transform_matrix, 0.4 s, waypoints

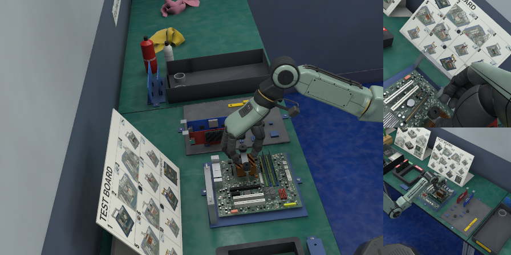R 611 72 107, 0 -1 -100, 93 37 0, 29, tips 19 32 148, 31 80 150, 8 81 150, -13 48 80. Base. Camera 490 1070 991, 20 -77 -61, -98 -16 -12
matrix: -0.367 0.930 0.003 0.611 0.930 0.367 -0.006 0.072 -0.006 0.001 -1.000 0.107; gripper: 0.029; thumb: 0.019 0.032 0.148; index: 0.031 0.080 0.150; middle: 0.008 0.081 0.150; ring: -0.013 0.048 0.080
base: 0.000 0.000 0.000

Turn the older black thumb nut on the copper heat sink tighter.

matrix: -0.598 0.802 0.002 0.609 0.802 0.598 0.004 0.081 0.002 0.004 -1.000 0.082; thumb: 0.019 0.031 0.148
